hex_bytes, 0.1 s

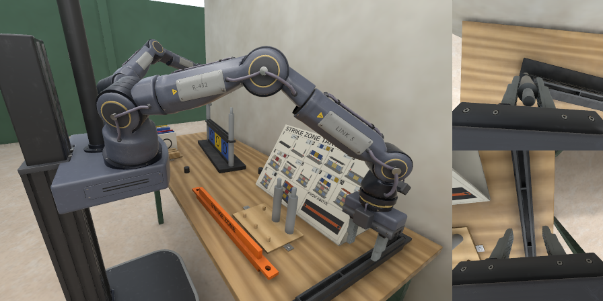R 332 406 416, 0 100 -1, 47 0 -88, 50. L -114 224 1466, 29 94 16, 48 0 -88, 27. Base. Camera 502, 0 35 94, 100 0 0

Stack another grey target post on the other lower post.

8008008008008008008B27F9800813800800800D6F800800800
